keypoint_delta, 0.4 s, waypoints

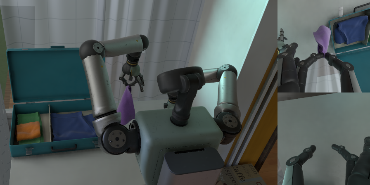R 361 1176 1375, 15 98 13, 27 8 -96, 43, tips 0 -31 145, 23 102 129, 0 30 147, -23 103 129. L 61 902 1289, -3 99 13, -100 -4 8, 0, tips 0 11 143, 23 -77 145, 0 -7 144, -23 -78 145. Base. Camera 1320, 8 59 80, 99 -13 0

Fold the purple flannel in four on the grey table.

R500500500499500505501500496t500500500i500500500m500500500r500500500 L500500500505500500496500500t500477487i500500500m500532478r500500500 B500500500
